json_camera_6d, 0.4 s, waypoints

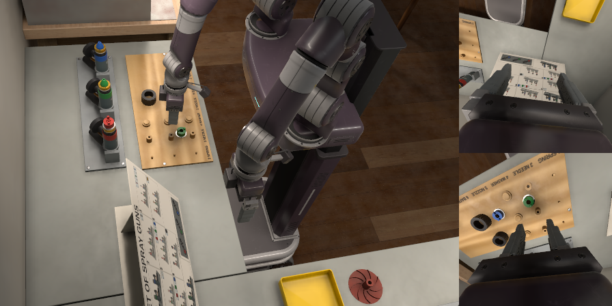R -175 -121 1498, -15 55 82, 4 84 -55, 45. L 21 102 1100, -15 55 82, 22 83 -52, 94. Base. Camera 1315, 15 -55 -82
{"right": {"position": [-0.175, -0.121, 1.498], "rotation": [0.988, 0.049, 0.149, 0.041, 0.835, -0.549], "gripper": 0.045}, "left": {"position": [0.021, 0.102, 1.100], "rotation": [0.963, -0.109, 0.245, 0.225, 0.826, -0.517], "gripper": 0.094}, "base": [0.000, 0.000, 0.000]}

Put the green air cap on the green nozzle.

{"right": {"position": [-0.154, -0.095, 1.566], "rotation": [0.981, 0.182, 0.062, -0.116, 0.815, -0.567], "gripper": 0.045}, "left": {"position": [0.021, 0.102, 1.100], "rotation": [0.963, -0.109, 0.245, 0.225, 0.826, -0.516], "gripper": 0.094}, "base": [0.000, 0.000, 0.000]}
